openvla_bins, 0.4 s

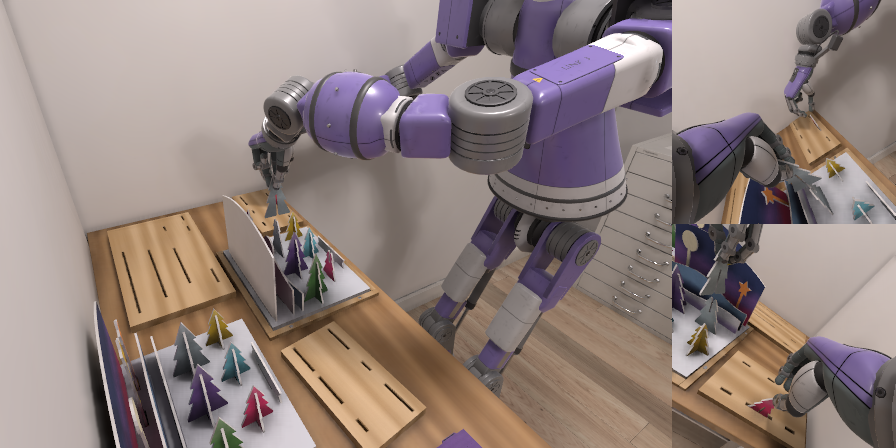R -155 -125 1039, -11 88 47, -84 17 -52, 13, tips 15 33 124, 24 61 125, 7 61 125, -10 40 66. L -124 -86 810, -8 81 59, 52 53 -67, 0, tips 14 -39 124, 23 -52 126, 6 -53 125, -10 -42 56. Base. Camera 1337, 3 -86 -52

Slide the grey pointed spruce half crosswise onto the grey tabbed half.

127 134 134 129 129 127 35 128 128 128 128 128 128 128 128 128 128 128 128 126 131 129 127 120 122 0 128 128 128 128 128 128 128 128 128 128 128 128 128 128 128
